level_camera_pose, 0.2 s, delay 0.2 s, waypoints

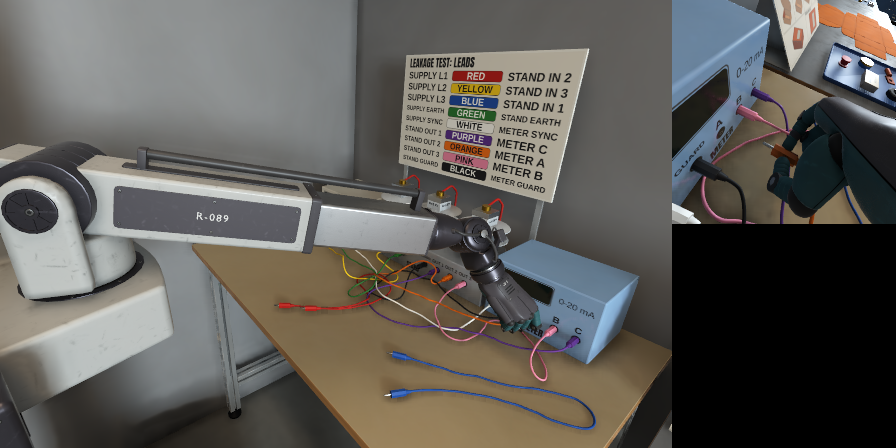R 377 492 646, 20 93 30, 59 14 -80, 0, tips 18 36 104, 20 59 104, 7 32 70, -8 28 64, -17 31 56. Base. Camera 557, 0 38 92, 100 -1 0
R594623412520593530559514420000t500500500i500500500m500500500r500500500l500500500 B500500500

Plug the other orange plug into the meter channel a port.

R601630415520593531559514420000t501512494i502491495r500500499
